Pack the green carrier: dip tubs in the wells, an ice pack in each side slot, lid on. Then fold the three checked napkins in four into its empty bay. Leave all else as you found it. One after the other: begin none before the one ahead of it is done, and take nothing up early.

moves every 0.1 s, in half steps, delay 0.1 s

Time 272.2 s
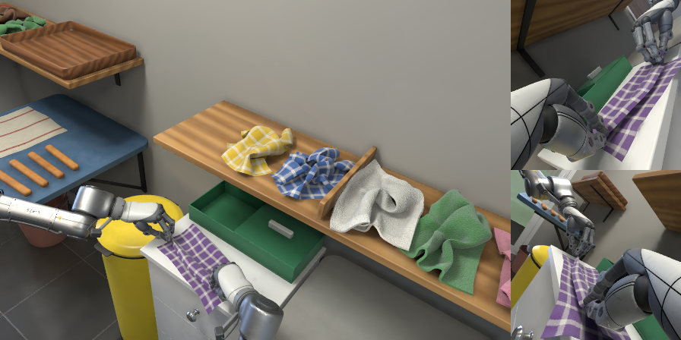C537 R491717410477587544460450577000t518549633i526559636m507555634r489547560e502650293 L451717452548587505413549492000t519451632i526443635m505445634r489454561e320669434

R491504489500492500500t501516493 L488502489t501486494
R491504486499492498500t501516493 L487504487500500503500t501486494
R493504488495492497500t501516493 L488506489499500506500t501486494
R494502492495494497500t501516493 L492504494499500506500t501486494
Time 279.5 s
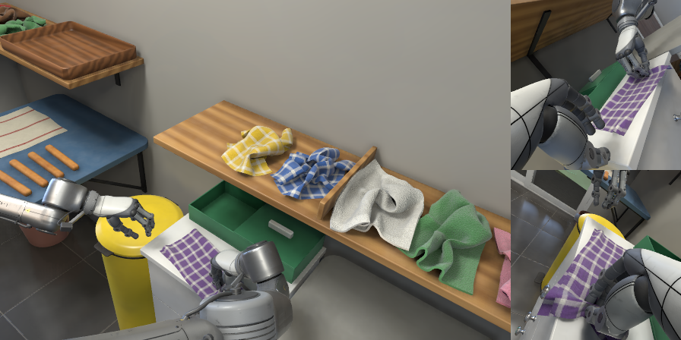C537 R495721413498600502435498576000t518544632i525560634m506561633r489543566e503625324 L434710448545589505411546492026t515470634i525428635m507428635r489457571e303662435

Rt499501500i500498500m500500501r500501497
Rt499500500r500501497
Rt499499501i500499500m500500501r500501498
Rt499498501r500501501
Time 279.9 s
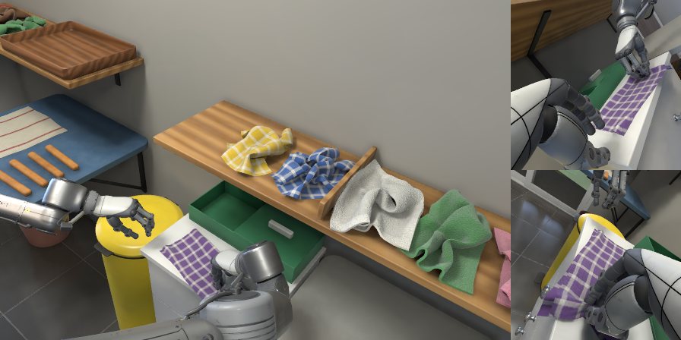C537 R495721413498600502435498576001t517543632i525559635m506561634r489545562e503625324 L434710448545589505411546492026t515470634i525428635m507428635r489457571e303662435

Rm500501500r500500503
Rr500499504
Rt499498501i500500501r500499503
Rm500500501r500499503
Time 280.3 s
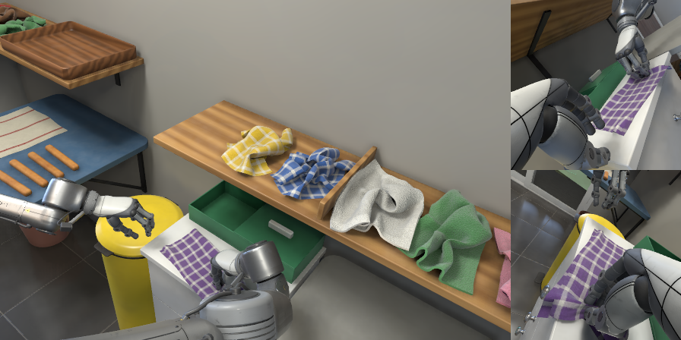C537 R495721413498600502435498576003t517542633i525559635m506562634r489544565e503625324 L434710448545589505411546492026t515470634i525428635m507428635r489457571e303662435

Ri500501500
Ri500500499r500500502
Rm500499500
Rr500500501
